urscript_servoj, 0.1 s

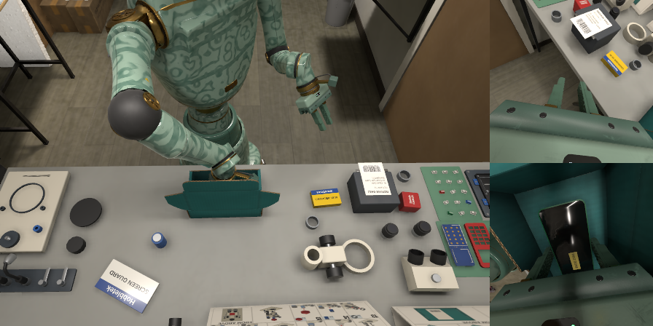R joints -66 146 24 113 89 -38 41, 391 -266 800, -1 -1 -100, 71 -70 0, 71. L joints 18 6 -32 123 24 -112 68, 481 105 901, 68 -1 -74, 1 -100 2, 26. Torso joints 324. Base. Camera 731 -530 1683, -37 38 -85, 72 69 0
servoj([-1.1505, 2.5544, 0.4128, 1.9748, 1.5593, -0.6692, 0.7156]) # right
rq_move(90) # right
servoj([0.3076, 0.0964, -0.5642, 2.1417, 0.4257, -1.9574, 1.1794]) # left
rq_move(194) # left
set_torso([0.324])
set_base([0.000, 0.000, 0.0000])

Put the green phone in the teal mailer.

servoj([-1.1604, 2.5523, 0.4186, 1.9661, 1.5631, -0.6706, 0.7080]) # right
rq_move(62) # right
servoj([0.3083, 0.0967, -0.5646, 2.1397, 0.4256, -1.9556, 1.1796]) # left
set_base([0.000, 0.000, -0.0001])
